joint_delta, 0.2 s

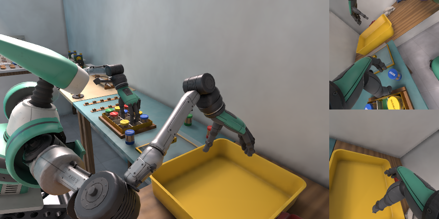R joints 141 80 -86 98 -107 95 -139, 550 -471 189, 0 0 -100, 87 -50 0, 96, tips 15 -12 123, 21 106 124, 4 106 125, -13 107 122, -28 104 102. L joints 126 43 -81 116 109 -66 -3, 458 -4 111, 1 1 -100, -22 98 1, 53, tips 14 -13 124, 24 -80 126, 6 -81 125, -10 -41 66, -21 -39 60. Torso joints 78. Base. Camera 81 -819 541, 53 75 -39, 83 -56 4

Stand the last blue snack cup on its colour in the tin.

L477466508475517497436501t500500500i500500500m500500500r500500500l500500500 B500500500
